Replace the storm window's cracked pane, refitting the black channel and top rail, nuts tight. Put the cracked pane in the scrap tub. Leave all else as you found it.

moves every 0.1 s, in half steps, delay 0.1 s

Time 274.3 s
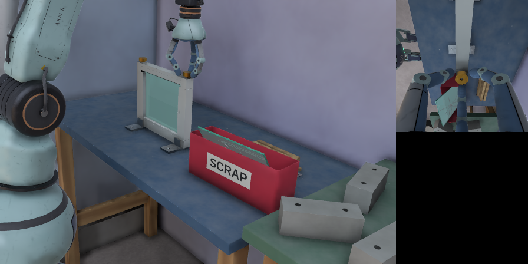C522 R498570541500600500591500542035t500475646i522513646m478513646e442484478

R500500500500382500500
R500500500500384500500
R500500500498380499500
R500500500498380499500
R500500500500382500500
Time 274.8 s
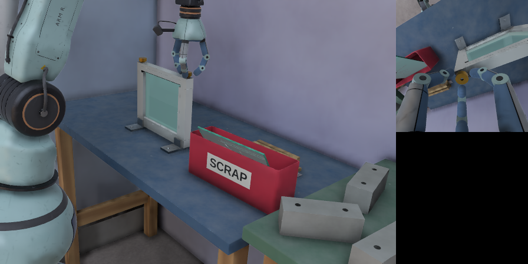C522 R498570541500600500502500600035t500475646i522513646m478513646e442484478

R500500500500382500500
R500500500501382498500
R500500500501384498500
R500500500500382500500
R500500500498384499500
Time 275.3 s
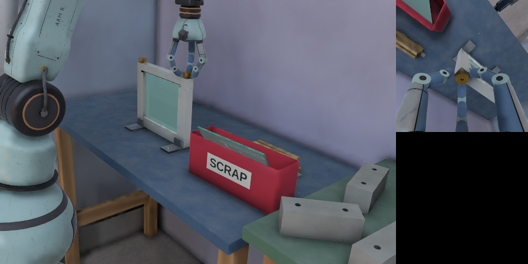C522 R498570540500600500411500545035t500475646i522513646m478513646e442484478

R500500500498380499500t500505500i496497500m504498500
R500500500500382500500
R500500500500390500500
R500500500501434498500t500505500i496498500m504498500
R500500500501488498500t500505500i496498500m504498500
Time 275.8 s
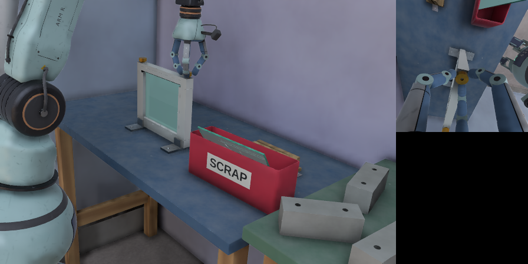C522 R498570541500600500416500445026t500479646i518510646m481511646e442484478

R500500500500546500500i496498500m504498500
R500500500499588502500t500501500i499499500m501500500
R500502500500606500500t500505498i494497497m505496497
R500502500500610500500t500509495i488494493m510493494
R498500499502608501500t500511494i485493492m513491493
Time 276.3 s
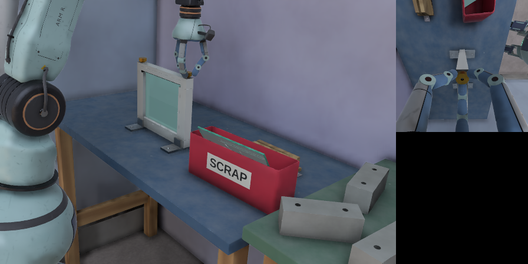C522 R499570541501600500400501506022t500482647i517509647m484510646e442484478

R500500500502608501500
R500500500500612500500
R500500500499610502500m512492494
R500500500500608503500
R500500500500608500500
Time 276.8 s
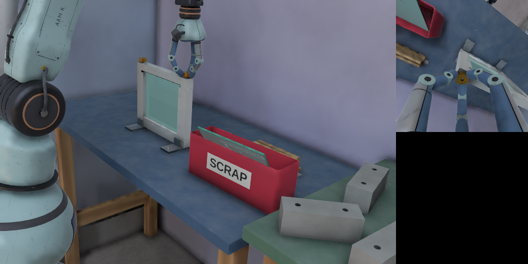C522 R499570540500600500454500589020t500482646i516509646m484509646e442484478

R500500500500610500500
R500500500500610500500
R500500500500608500500
R500500500502608501500
R500500500502608501500
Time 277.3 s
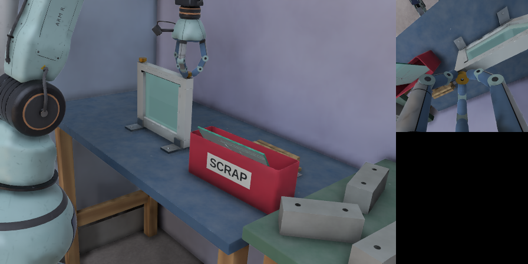C522 R498570540500600500553500585020t500482646i516509646m484509646e442484478

R502500501500610500500
R502500501500610500500
R500500500502608501500
R500500500502608501500
R500500500500608500500
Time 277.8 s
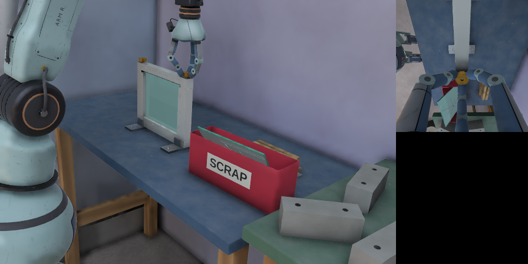C522 R498570540500600500600500497020t500482646i516509646m484509646e442484478

R500500500500610500500
R500500500500610500500
R500500500502608501500
R500500500502608501500
R501498498499608502500
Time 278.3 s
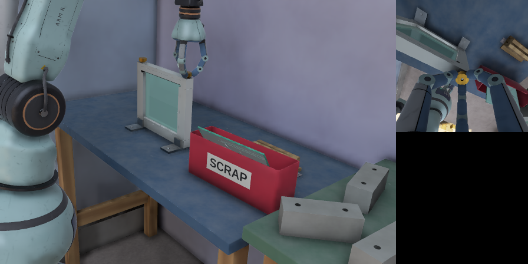C522 R498570541500600500548500412020t500482646i516509646m484509646e442484478

R500500500499610502500
R500500500500610500500
R500498500500602500500
R500500500500564500500
Rm511491494
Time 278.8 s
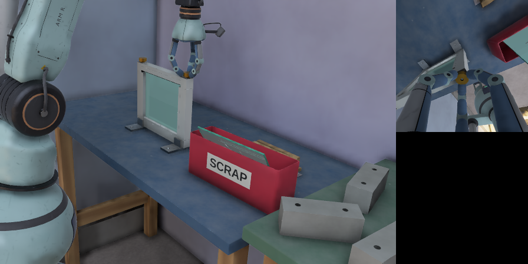C522 R498570541500600500455500411020t500482646i516509646m484509646e442484478

hold
hold
hold
R500498500500498500500t500508497i490495495m509494495
R500498500500488500500t500503499i497498499m503498499
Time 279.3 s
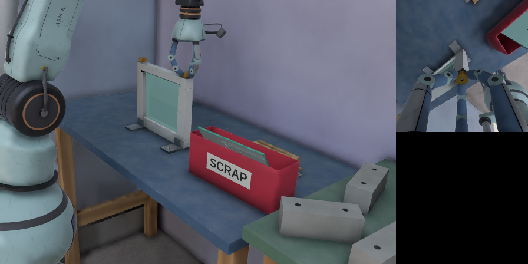C522 R498570541500600500451500413020t500482646i516509646m484509646e442484478

R500498500500448500500t500499500i501500500m499501500
R500498500500406500500t500497500i503501500m497502500
R500500500501386498500t500495500i504502500m496503500
R500500500501382498500
R500500500500382500500
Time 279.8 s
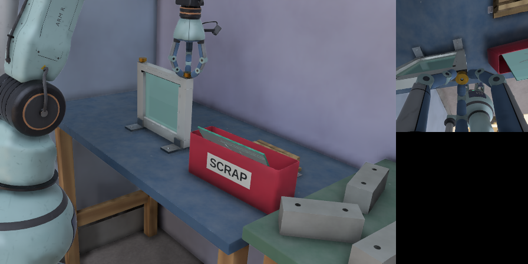C522 R498570541500600500521500402028t500478646i519511646m480511646e442484478

R500500500500382500500i502501500
R500500500500384500500t500499500m499501500
R500500500498382499500t500499500
R500500500501382498500
R500500500500380500500t500499500i501500500
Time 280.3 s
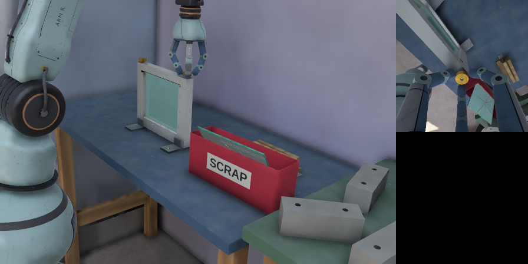C522 R498570541500600500597500476033t500476646i521512646m478512646e442484478

R501500498500382500500
R500500500500384500500
R500500500500382500500
R500500500500384500500
R500500500501382498500
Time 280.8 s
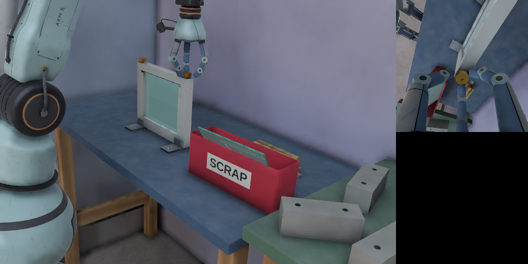C522 R498570540500600500563500577034t500475647i522512646m478512646e442484478

R500500500501384498500
R500500500498380499500
R500500500498380499500
R500500500500382500500
R500500500500384500500
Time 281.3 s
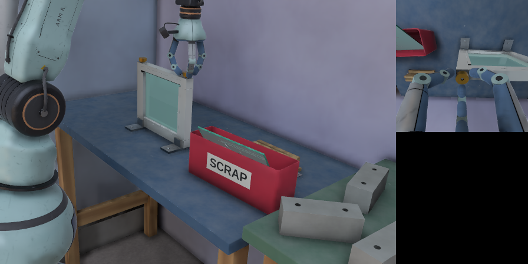C522 R499570540500600500458500591034t500475647i522512646m478512646e442484478

R500500500501382498500
R500500500501384498500
R500500500498384499500
R500500500498384499500t500505500i496498500m504498500
R500500500500380500500
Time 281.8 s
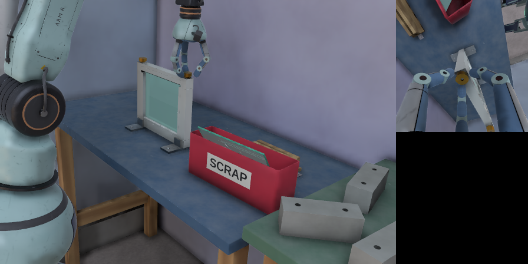C522 R499570540500600500400500502034t500475647i522512646m478512646e442484478

R500500500501392498500t500505500i496498500m504498500
R500500500501434498500t500505500i496498500m504498500
R500500500500486500500t500505500i496498500m504498500
R500500500500548500500t500501500i496498500m501500500
R500500500500596500500t500503498i496498498m504498498
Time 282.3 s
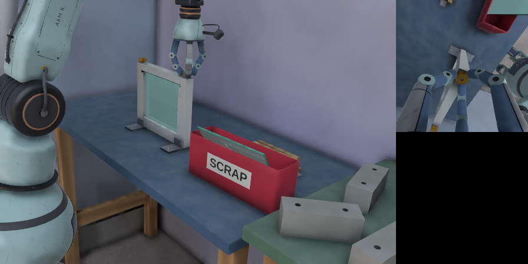C522 R499570541500600500414500450023t500481647i517510647m482510647e442484478

R498500499500614500500t500507496i491495495m509494495
R500500500500616503500t500511495i486493492m514491492
R500500500500618503500i486494493m513491493
R500500500500618500500
R500500500500616500500
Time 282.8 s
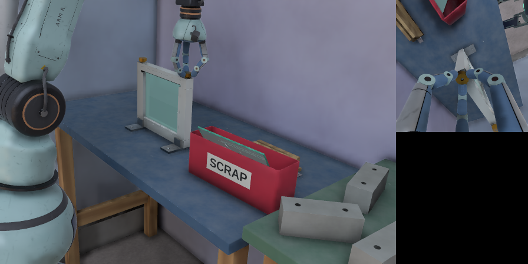C522 R499570540500600500415500553021t500482646i517508646m484510646e442484478

R500498500500618500500i486495493
R500498500500620500500
R500500500502616501500
R500500500502616501500m511490493
R502498501499618502500
